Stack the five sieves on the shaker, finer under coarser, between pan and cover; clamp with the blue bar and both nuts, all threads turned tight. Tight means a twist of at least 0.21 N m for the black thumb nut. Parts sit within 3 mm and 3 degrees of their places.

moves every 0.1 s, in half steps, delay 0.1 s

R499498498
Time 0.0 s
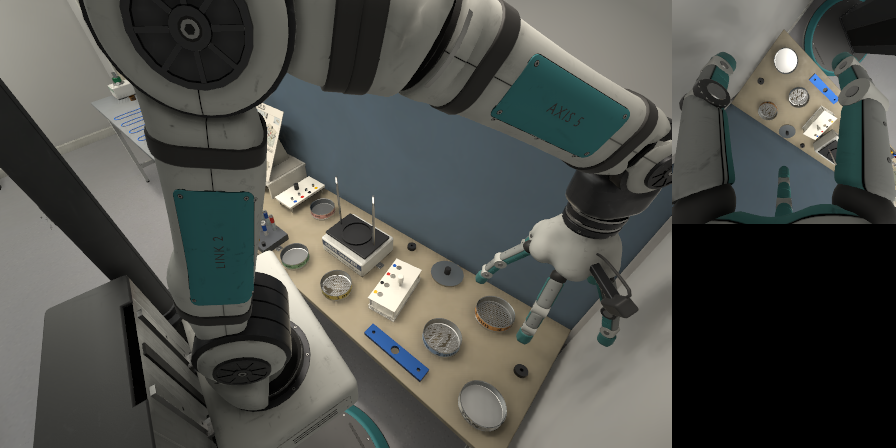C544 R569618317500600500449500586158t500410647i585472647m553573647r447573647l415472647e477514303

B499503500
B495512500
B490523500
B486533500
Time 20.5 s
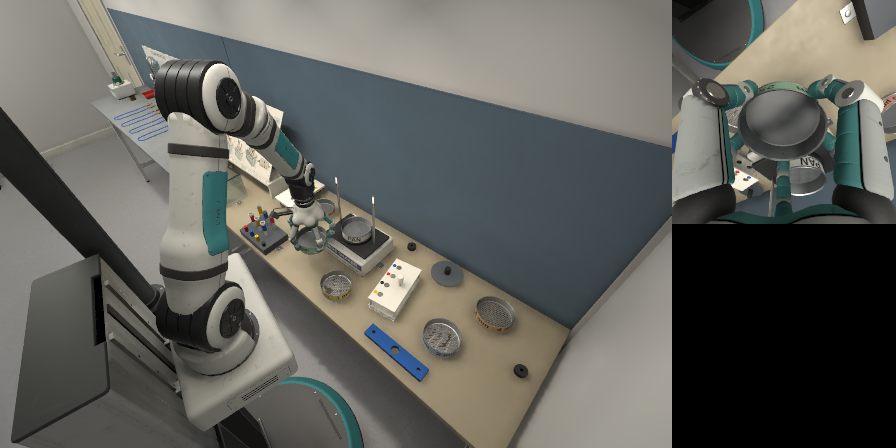C544 R465691429500600500573500568098t500441647i554482647m533545646r467545646l445481647e444550367

R572472501
R564480510
R563488522
R564492533
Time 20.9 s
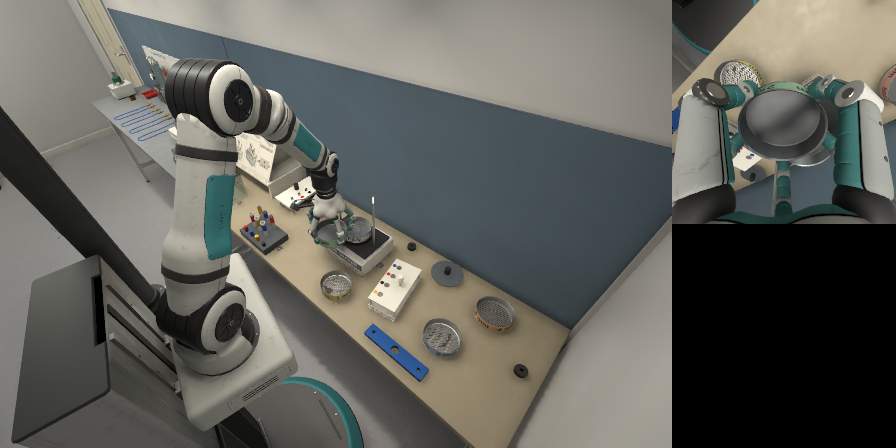C544 R482685429500600500573500568098t500441647i554482647m533545646r467545646l445481647e449550365

R561498541
R555500542
R539500532
R523500519
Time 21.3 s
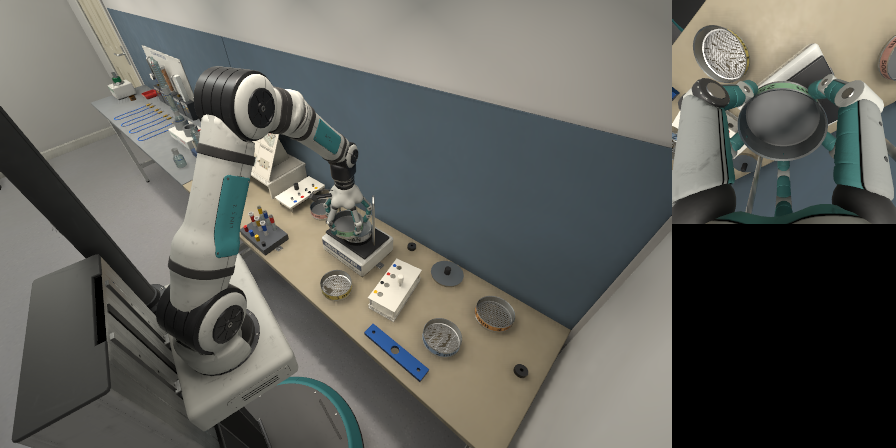C544 R495685437500600499573501568098t500441647i554482647m533545646r467545646l445481647e456556370

R509498509
hold
R500496500
hold
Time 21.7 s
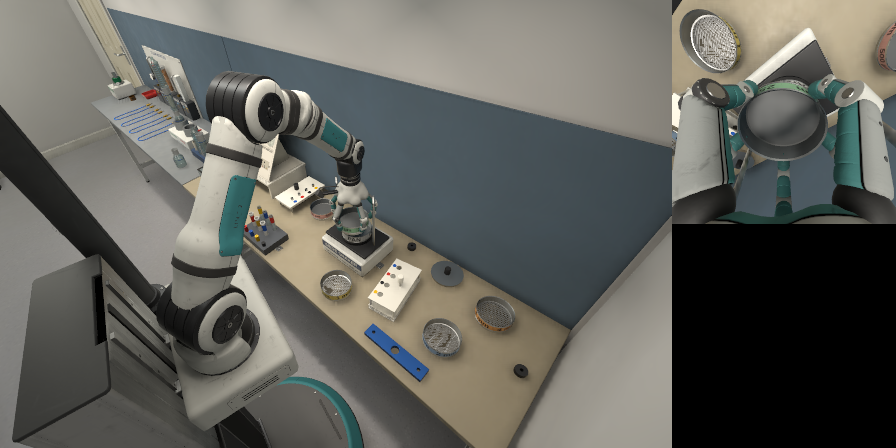C544 R498685440500600500573500568098t500441647i554482647m533545646r467545646l445481647e458558372

hold
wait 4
R505500502
R510504506
R511512508
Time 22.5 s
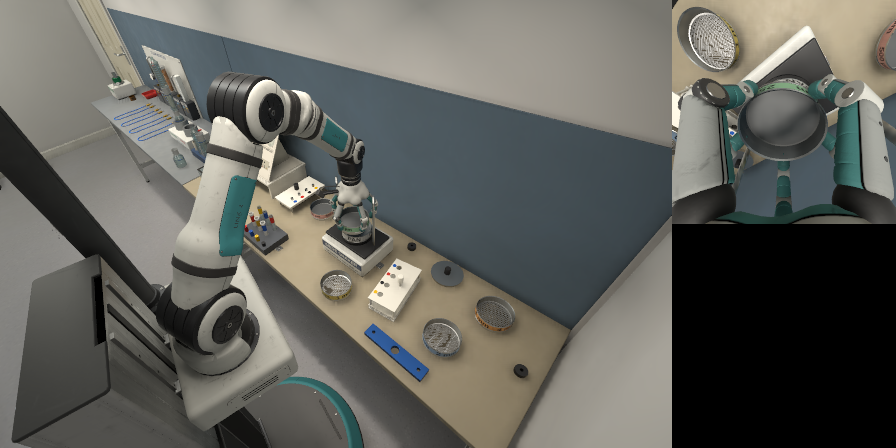C544 R499686442500600500573500568098t500441647i554482647m533545646r467545646l445481647e458559373

R508518507m487487497r510485497
R506520504
R502518499
R500516496
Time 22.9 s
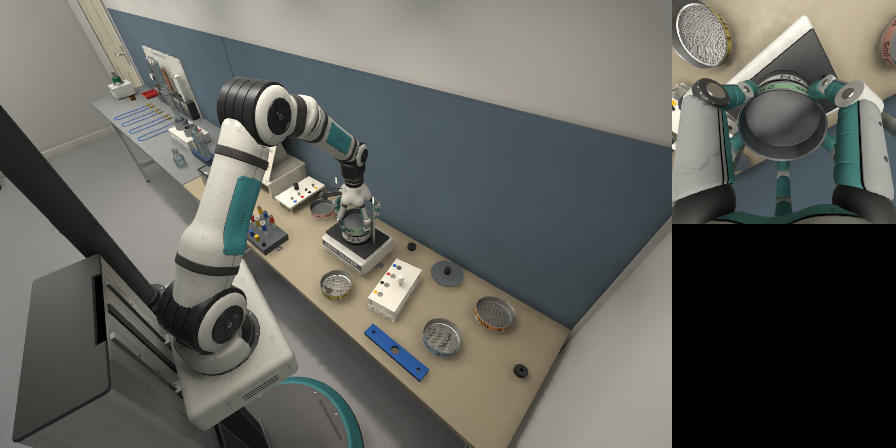C544 R501690443500600500573500568099t500441647i554482647m532545646r466545646l445481647e460561376

R498510496
R498506496
hold
Ri481506497m488486497r512485497l520509497
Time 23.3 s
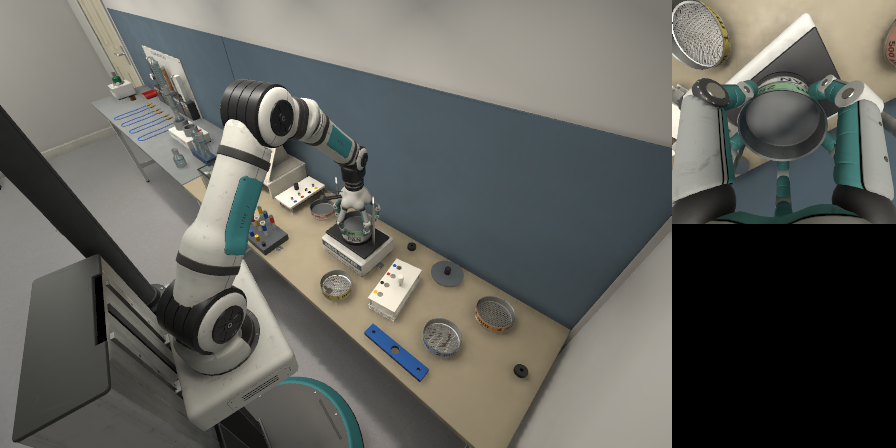C544 R501692443500600500573500568099t500441647i554482646m532545646r466545646l445481646e461563377

hold
Rt500507499i485504498m491489498r509489498l515507498
Rt500502500i495502500m497496500r503496500l505502500
R501496497t500499500i501500500m500501500r499500500l500499500
Rr499500500l500499500
R499496498t500499500i501500500m500501500r499500500l499500500
R499494498t500499500r500501500l499500500
